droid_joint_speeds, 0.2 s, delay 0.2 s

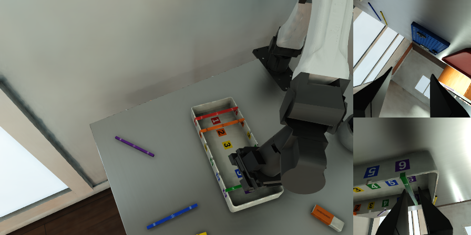R joints 56 25 94 43 115 54, 329 30 35, 50 -1 -87, 2 100 0, 24. L joints -46 -54 150 34 39 -7, 271 333 139, 89 -19 -40, 2 92 -40, 75. Camera 528 177 584, -15 -55 -82, -95 31 -4

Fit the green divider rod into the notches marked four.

[0.00, 0.00, 0.00, 0.00, 0.00, 0.00, 1.00, 0.00, 0.00, 0.00, 0.00, 0.00, 0.00, 0.00]
